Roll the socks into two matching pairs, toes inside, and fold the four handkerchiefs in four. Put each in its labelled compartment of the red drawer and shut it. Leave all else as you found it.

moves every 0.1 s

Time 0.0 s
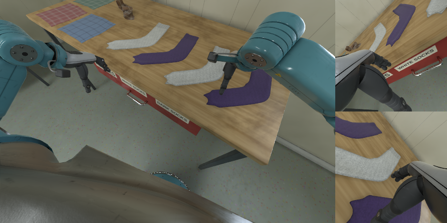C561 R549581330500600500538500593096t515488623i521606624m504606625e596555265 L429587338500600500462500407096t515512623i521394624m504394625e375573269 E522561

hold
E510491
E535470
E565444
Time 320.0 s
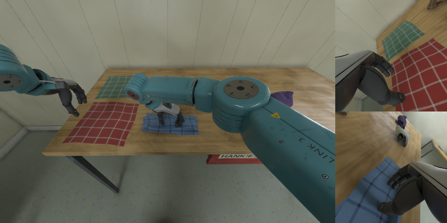C545 R500603338500600500600500499045t515516625i521577625m504577625e533542299 L417574333501600500517500401054t515488624i521419625m504419626e368539260 E500545

R498503500t501518497i500489498m500495499
R497503500t502529493i500481496m500490498
R497503500t503531490i499479494m500488497
R497502500t502519493i499486496m500490498
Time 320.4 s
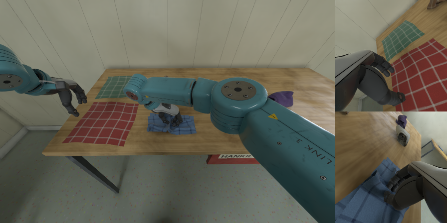C545 R499604338500600500600500499004t517544618i520559622m505566622e532543298 L417574333501600500517500401054t515488624i521419625m504419626e368539260 E500545

R497501500t501507498i500494499
R498500500t500499501i500498500m500499501
R498501500t499490504i501503502m500503502
R497501500t498483505i501508503m500505503
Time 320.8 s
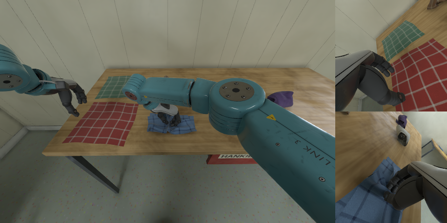C545 R498604338500600500600500500008t517539621i521560623m505564623e531543298 L417574333501600500517500401054t515488624i521419625m504419626e368539260 E500545

R497501500i501507503m500503503
R498501500t499492502i500507502
R498502500t500498501i500502501m499500501
R497503500t500504500i500499500
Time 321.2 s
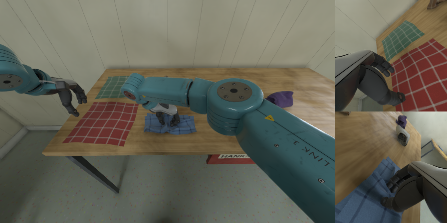C545 R497603338500600500600500499022t515529624i521565625m504566625e529543297 L417574333501600500517500401054t515488624i521419625m504419626e368539260 E500545

R497503500t501513497i500493498m500497499
R497503500t502523492i499486495m500493497
R497503500t504531486i499480492m501490496
R497501500t503526487i499483493m500491497
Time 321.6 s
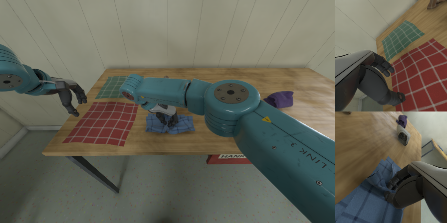C545 R496604338500600500600500500000t516543620i521558623m504558622e528543297 L417574333501600500517500401054t515488624i521419625m504419626e368539260 E500545

hold
R498501500t503524488i499482493m500494498
R497501500t504525487i500480492m501493498
R497501500m501492497
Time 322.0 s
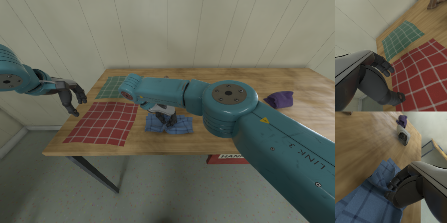C545 R495603338500600500600500500000t516544621i520558624m504558623e527543296 L417574333501600500517500401054t515488624i521419625m504419626e368539260 E500545

R497501500t504526486i501478491
R498502500t503527485m500491496
R498502500
Ri500478490
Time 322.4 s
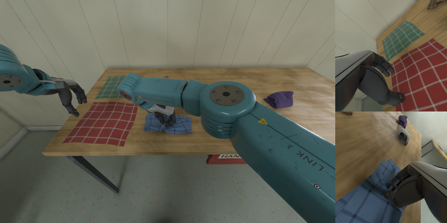C545 R494603338500600500600500500000t515544621i519558624m504556623e526543296 L417574333501600500517500401054t515488624i521419625m504419626e368539260 E500545

R499502499t504528485
Rm501491496
Ri498478490
hold
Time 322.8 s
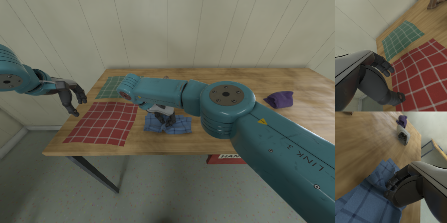C545 R494603338500600500600500500000t517544622i523557624m505557624e525543296 L417574333501600500517500401054t515488624i521419625m504419626e368539260 E500545

Ri497477490
Rt503529484m500490496
hold
Rt503530484i497478489
Ri497477489m500490495
R500499500
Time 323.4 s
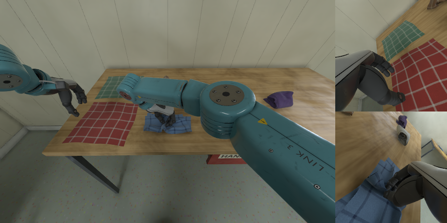C545 R494603338500600500600500500000t517543622i522557625m504557624e525543296 L417574333501600500517500401054t515488624i521419625m504419626e368539260 E500545

R501495500m500489495
R502490499t503531483
R502486499
R502484499i497476488
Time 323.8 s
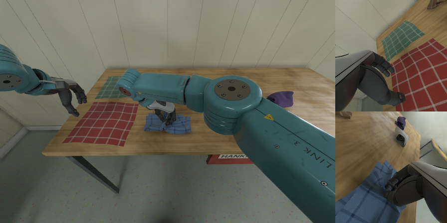C545 R495599337500600500600500500000t517543622i522557625m504556624e527541297 L417574333501600500517500401054t515488624i521419625m504419626e368539260 E500545

R502484500 L500500500
R502485500
R502485499e503487501
R502486499e502486500
